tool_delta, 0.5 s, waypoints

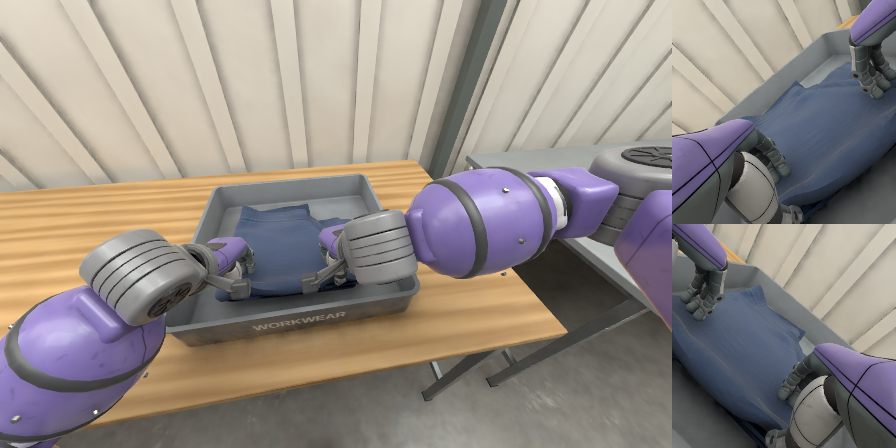R -4 374 267, -1 100 6, -34 -6 94, 35, tips 15 22 124, 21 72 125, 4 72 125, -12 72 122. L -176 374 241, -1 100 6, 4 6 -100, 35, tips 15 -22 124, 21 -72 126, 4 -72 125, -13 -72 122. Base. Head -9 43. Camera 1248, 0 68 73, 100 0 0

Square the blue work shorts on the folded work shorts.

R497504461506501500514t500493500i500507500m500507500r500507500 L497496467494501500511t500506500i500495500m500495500r500495500 B500500500 E499500
